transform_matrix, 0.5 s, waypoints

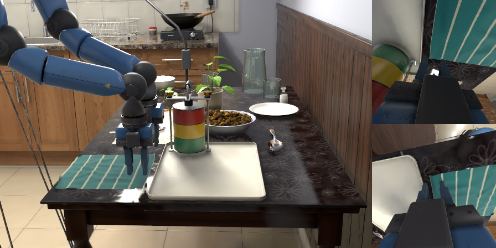R 493 -152 53, 0 0 -100, -100 1 0, 30. L 495 72 52, 0 15 -99, -100 1 0, 30. Base. Camera 707 -1274 525, -7 95 -29, 100 6 -3
right matrix: -0.010 -1.000 0.000 0.493 -1.000 0.010 0.001 -0.152 -0.001 0.000 -1.000 0.053; gripper: 0.030
left matrix: -0.014 -1.000 0.004 0.495 -0.989 0.015 0.149 0.072 -0.149 -0.002 -0.989 0.052; gripper: 0.030
base: 0.000 0.000 0.000

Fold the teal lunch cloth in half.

right matrix: -0.010 -1.000 0.001 0.493 -1.000 0.010 0.001 -0.152 -0.001 -0.001 -1.000 0.016
left matrix: -0.005 -1.000 0.003 0.495 -0.989 0.006 0.149 0.072 -0.149 -0.002 -0.989 0.017
